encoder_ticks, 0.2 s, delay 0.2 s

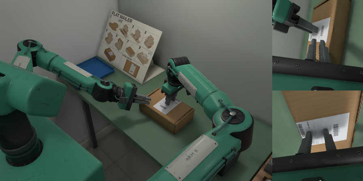R joints 97 13 -100 73 -78 76 -27, 681 9 79, 3 14 -99, -99 10 -1, 28. L joints 94 49 -109 127 14 -38 8, 589 71 108, 70 -58 -41, -48 4 -88, 8. Torso joints 516. Base. Camera -17 -411 826, 57 51 -65, 65 -76 -3
3156,2199,906,2874,1164,2916,1745,28,3117,2601,811,3488,2205,1614,2137,8,516,0,0,2048

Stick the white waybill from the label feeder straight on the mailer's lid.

3175,2223,913,2945,1168,2916,1792,29,3230,2692,757,3516,2303,1690,2076,9,519,0,0,2048
